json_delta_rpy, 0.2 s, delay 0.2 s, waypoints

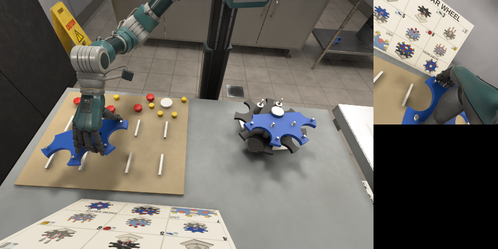R 483 -524 132, 12 8 -99, 94 -34 8, 96, tips 26 -28 116, 21 92 128, 3 82 127, -15 85 124, -29 112 97. Base. Camera 808 -357 611, -58 13 -81, 17 98 4

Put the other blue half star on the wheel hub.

{"arm": {"position": {"x": -10.9, "y": 53.1, "z": 8.2}, "rotation": {"roll": 0.1, "pitch": -0.2, "yaw": 16.4}, "grip": 0.89, "thumb": {"thumb_x": -13.2, "thumb_y": 8.0, "thumb_z": 2.3}, "index": {"index_x": 4.1, "index_y": -20.5, "index_z": 0.9}, "middle": {"middle_x": 1.1, "middle_y": -20.1, "middle_z": -5.0}, "ring": {"ring_x": -0.3, "ring_y": -22.8, "ring_z": -3.4}, "little": {"little_x": 0.4, "little_y": -0.5, "little_z": -0.2}}}
